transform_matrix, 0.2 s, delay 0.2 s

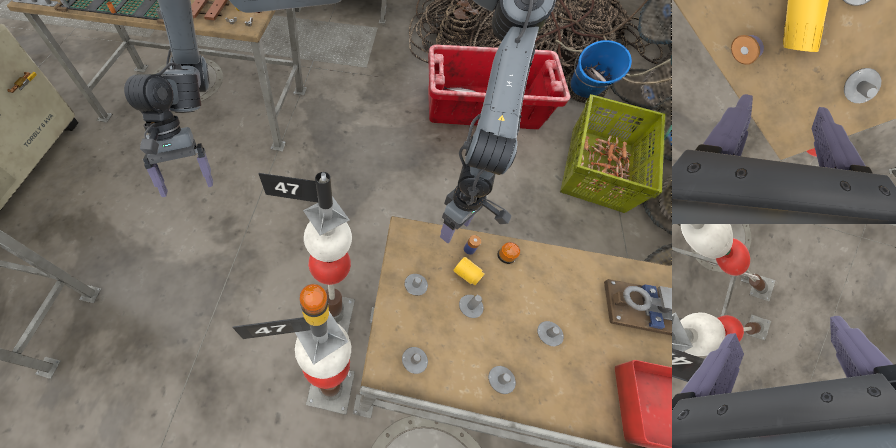R 410 -299 1110, 43 5 -90, 10 -100 -1, 94. L 542 340 948, 4 2 -100, 53 -85 0, 65. Base. Camera 982 -34 1808, -51 7 -86, 16 99 -1
right matrix: 0.899 0.096 0.428 0.410 0.085 -0.995 0.046 -0.299 0.431 -0.005 -0.903 1.110; gripper: 0.094
left matrix: 0.848 0.529 0.040 0.542 0.528 -0.849 0.021 0.340 0.045 0.003 -0.999 0.948; gripper: 0.065
base: 0.000 0.000 0.000

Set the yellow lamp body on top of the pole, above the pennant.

right matrix: 0.899 0.096 0.427 0.410 0.085 -0.995 0.045 -0.300 0.429 -0.004 -0.903 1.110
left matrix: 0.848 0.529 0.039 0.542 0.528 -0.849 0.022 0.339 0.045 0.002 -0.999 0.947
base: 0.036 0.079 -0.097
